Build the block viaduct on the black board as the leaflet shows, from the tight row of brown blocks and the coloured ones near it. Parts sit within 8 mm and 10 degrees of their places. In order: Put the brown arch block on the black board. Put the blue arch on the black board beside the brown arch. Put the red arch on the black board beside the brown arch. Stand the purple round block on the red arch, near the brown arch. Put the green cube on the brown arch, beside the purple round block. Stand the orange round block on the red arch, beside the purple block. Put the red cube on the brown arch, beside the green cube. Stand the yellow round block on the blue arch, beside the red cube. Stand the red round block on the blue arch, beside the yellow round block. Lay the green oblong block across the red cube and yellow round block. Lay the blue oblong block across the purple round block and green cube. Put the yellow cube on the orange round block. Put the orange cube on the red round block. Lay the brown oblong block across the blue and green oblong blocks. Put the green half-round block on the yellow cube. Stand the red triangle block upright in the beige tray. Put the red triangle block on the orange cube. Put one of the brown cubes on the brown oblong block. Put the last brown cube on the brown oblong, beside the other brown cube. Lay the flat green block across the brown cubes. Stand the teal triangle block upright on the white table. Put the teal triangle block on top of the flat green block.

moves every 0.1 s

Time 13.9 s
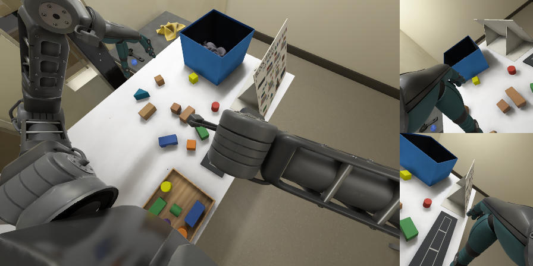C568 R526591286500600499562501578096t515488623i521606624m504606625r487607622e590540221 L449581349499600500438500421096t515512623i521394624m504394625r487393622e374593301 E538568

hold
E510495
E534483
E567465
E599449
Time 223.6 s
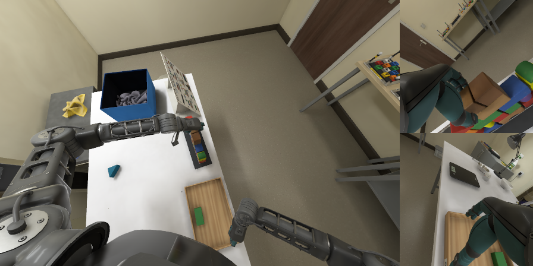C568 R535700205500600500476500403096t515489623i523604625m506606625r490540565e610612199 L486671329495598520404501472057t515489624i524418626m506418626r490458558e381603289 E517569

R451509509500486499500 L499481501i500498500m500498500r500501505
R450509508500486500500 L493474503499497500500t500499500r500501505
R450508508500486500500 L487473505499494500500r500501505
R451508509500486500500 L482481509498489499500
R452508508500486500500 L479492511497484498500
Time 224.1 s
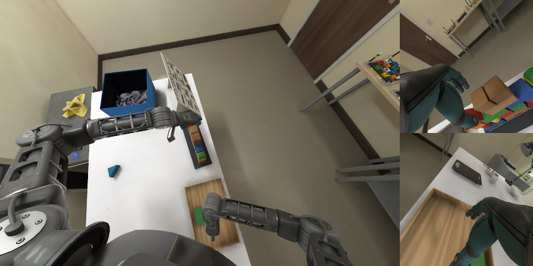C568 R509705210500600500503500400096t515489623i523603625m506606625r490540565e586631217 L481659331494598518407501463060t515491624i524416626m506416626r490460566e376598288 E517569

R458507507500487500500 L476500513496483498500
R467507505500488500500 L475504514497483498500
R479510504500493500500 L475508514497483498500
R487511502 L476510513497483498500
R494507500 L478512512497483498500e493497494
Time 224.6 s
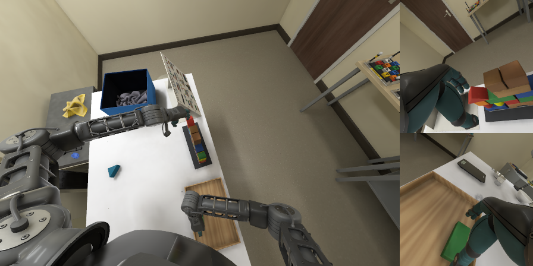C568 R493710213501600500520500402096t515489623i523603625m506606625r490540565e567637224 L468662338494599509424501435060t515491624i524416626m506416626r490460566e370596283 E517569

L479513512498483498500
L479514512498482497500
R501500500 L480516511498482497500
L479517511498483497500
L480517511498484497500
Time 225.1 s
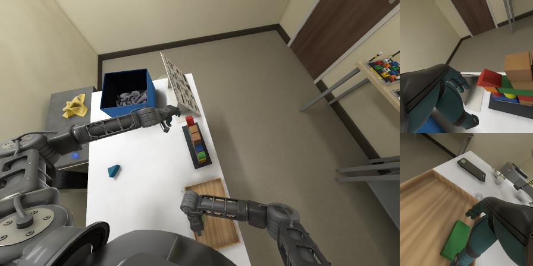C568 R492710213500600500520500402096t515489623i523603625m506606625r490540565e567637224 L456670344497600503450502413060t515491624i524416626m506416626r490460566e368597280 E517569

L481517510498485498500
L484514508499487498500
L490509505499491499500
L495505503499495499500
L498502502
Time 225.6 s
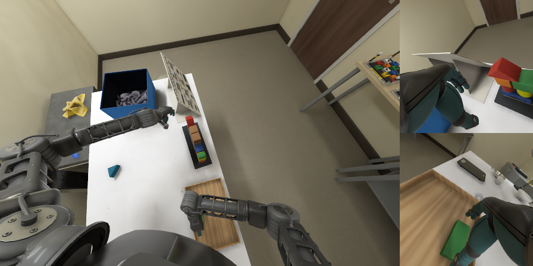C568 R492710213500600500520500402096t515489623i523603625m506606625r490540565e567637224 L449676348500600500469500405060t515491624i524416626m506416626r490460566e368600278 E517569

hold
hold
R500506500
R500511500
R500513499
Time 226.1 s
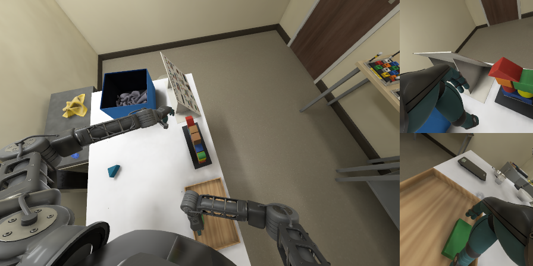C568 R492713213500600500520500402096t515489623i523603625m506606625r490540565e566637224 L449676348500600500469501405060t515491624i524416626m506416626r490460566e368600278 E517569

R500514499500499501500
R500513500
R501510500
R500506500
hold
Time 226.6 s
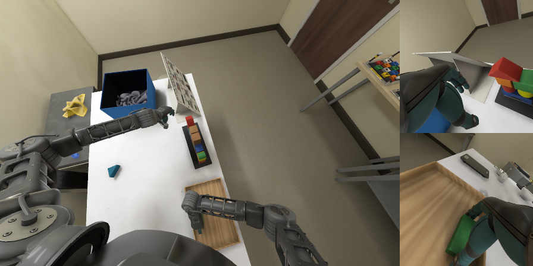C568 R492719213500600500521500402096t515489623i523603625m506606625r490540565e565638223 L449676348500600500469501405060t515491624i524416626m506416626r490460566e368599278 E517569

hold
hold
Rt500509501i500489500m500488500
hold
Ri500490500m500489500
Rt500501500i500503500
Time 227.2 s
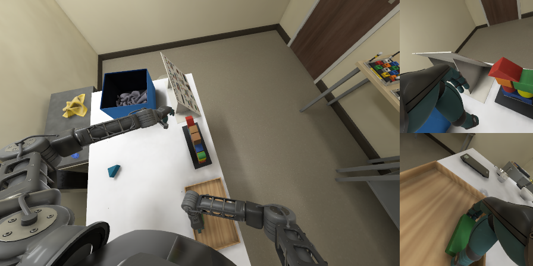C568 R492719213500600500521500402084t515495624i523594625m506594625r490540565e564638223 L449676348500600500469501405060t515491624i524416626m506416626r490460566e368600278 E517569

R500494501t500519502i500493501m500493500r500500499
R500483503t501537500i499483501m500485499r500500497
R500477507500497500500t502551495i499475500m500477497
R500478512499492500500t503548494m500476497r500500497
R499482515499487500500t503548493i498475499m500475496r500500497
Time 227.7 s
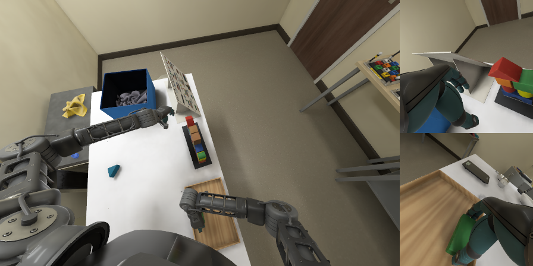C568 R492710217499600500528500404079t515500625i524594626m506594625r490540562e566636227 L449676348500600500469501405060t515491624i524416626m506416626r490460566e368600278 E517569

R498486516500483500500
R499488517500482500500r500501497
R499488519500482499500
R499487521500481499500r500501497
R498486521500481500500
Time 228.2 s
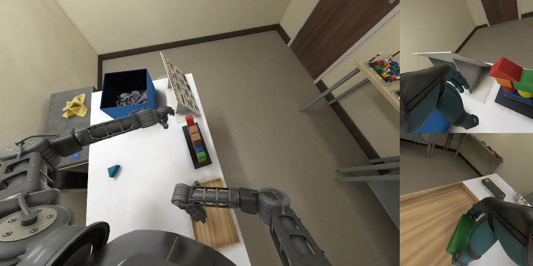C568 R492703227500600500560500420079t515500625i523594626m506594625r490541558e559632237 L449676348500600500469501405060t515491624i524416626m506416626r490460566e368600278 E517569

R499487521500482500500
R499487521500482500500t503547494r500501499
R499487521500482500500
R499487521500481500500e489483522
R499487521500481499500e489483521
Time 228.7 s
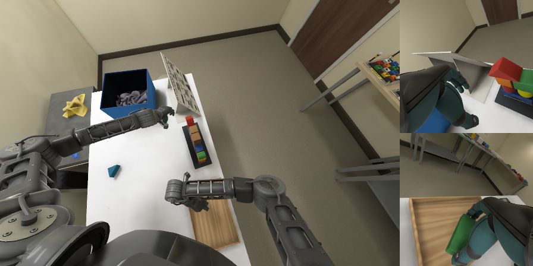C568 R492696239499600499584500446079t515500625i523594626m506594625r490542556e554625248 L449676348500600500469501405060t515491624i524416626m506416626r490460566e368600278 E517569

R498486521500482499500e492491511
R499487520500482500500e497498502
R499487520500482500500e497495505
R499487521500482500500
R499486522500481500500
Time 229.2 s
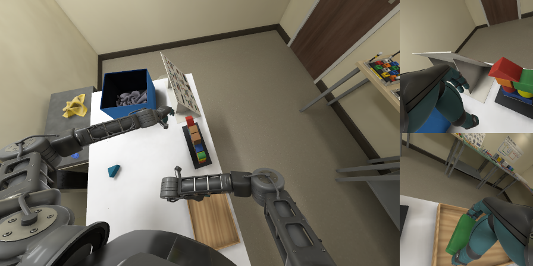C568 R491688250500600499597500478079t515500625i523594626m506594625r490542556e551620254 L449676348500600500469501405060t515491624i524416626m506416626r490460566e368600278 E517569

R499486521501481500500 L500500500
R499487521501482500500r500501499
R499487521500482500500e499484512
R499487521500482499500e501486510
R499487521500482500500e503487509
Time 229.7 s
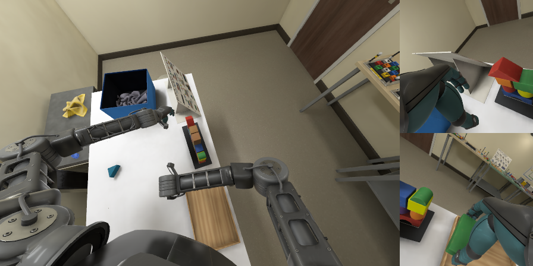C568 R491681262500600499599500513079t515500625i523594626m506594625r490543556e550611261 L449677348500600500469501405060t515491624i524416626m506416626r490460566e368600278 E517569

R499487521500481500500e505489507
R499487521500481500500e507491505
R499487521500482500500e509493503
R500487521500482500500e511495501
R500486521500482500500e511494502
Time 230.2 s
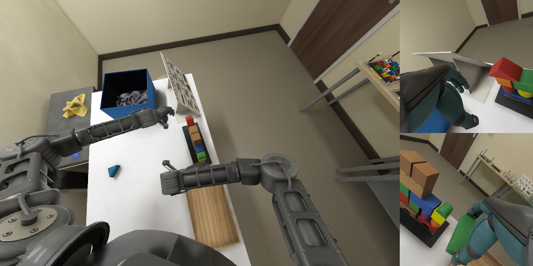C568 R491674274500600498588500547079t515500625i523594626m506594625r490543556e555606264 L449677348500600501469501405060t515491624i524416626m506416626r490460566e368600278 E517569

R499487521501482500500e510487506
R499487521501481500500e510483508
R499486521500481500500e511483507
R499487521500482500500e512483506
R499487521500482500500
